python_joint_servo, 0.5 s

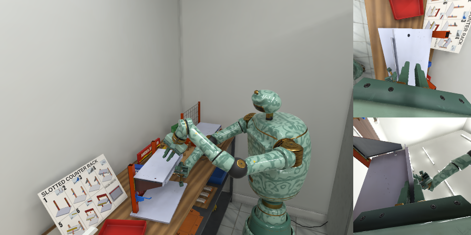R joints 73 7 -96 47 35 74 3, 624 71 224, 30 76 58, -92 38 -2, 11. L joints 95 22 -50 68 103 -115 -51, 667 151 332, 46 -25 -85, 67 -53 51, 15. Torso joints 321. Base. Camera 691 1230 900, -7 -95 -31, -100 8 -3
right.servo_j([1.283, 0.119, -1.677, 0.823, 0.608, 1.285, 0.058])
right.gripper.move(0.011)
left.servo_j([1.659, 0.379, -0.879, 1.193, 1.794, -2.000, -0.891])
left.gripper.move(0.015)
torso.move(0.321)
base.move(0.000, 0.000, 0.000)

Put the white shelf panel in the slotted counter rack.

right.servo_j([1.273, 0.088, -1.687, 0.752, 0.574, 1.338, 0.068])
right.gripper.move(0.000)
left.servo_j([1.659, 0.380, -0.879, 1.196, 1.795, -2.001, -0.889])
